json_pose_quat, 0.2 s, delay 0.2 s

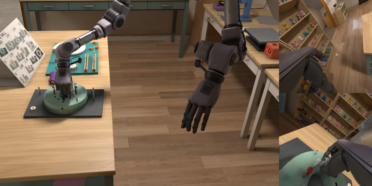R 557 -295 89, 5 6 -100, 71 70 8, 7, tips 15 31 124, 22 61 125, 5 44 67, -11 41 60, -27 39 54. L 592 424 327, 0 0 -100, -100 0 0, 96, tips 15 12 123, 26 -105 124, 5 -106 125, -16 -106 122, -40 -102 103. Base. Camera 1349 761 947, -67 -51 -55, -62 78 3
{"right": {"position": [0.557, -0.295, 0.089], "rotation": [0.010, 0.383, 0.923, 0.037], "gripper": 0.007, "thumb": [0.015, 0.031, 0.124], "index": [0.022, 0.061, 0.125], "middle": [0.005, 0.044, 0.067], "ring": [-0.011, 0.041, 0.060], "little": [-0.027, 0.039, 0.054]}, "left": {"position": [0.592, 0.424, 0.327], "rotation": [0.000, -0.707, 0.707, 0.000], "gripper": 0.096, "thumb": [0.015, 0.012, 0.123], "index": [0.026, -0.105, 0.124], "middle": [0.005, -0.106, 0.125], "ring": [-0.016, -0.106, 0.122], "little": [-0.040, -0.102, 0.103]}, "base": [0.000, 0.000, 0.000]}

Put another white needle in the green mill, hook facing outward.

{"right": {"position": [0.557, -0.295, 0.094], "gripper": 0.008, "thumb": [0.015, 0.030, 0.124], "index": [0.022, 0.062, 0.125], "middle": [0.005, 0.044, 0.073], "ring": [-0.011, 0.040, 0.066], "little": [-0.027, 0.038, 0.059]}}
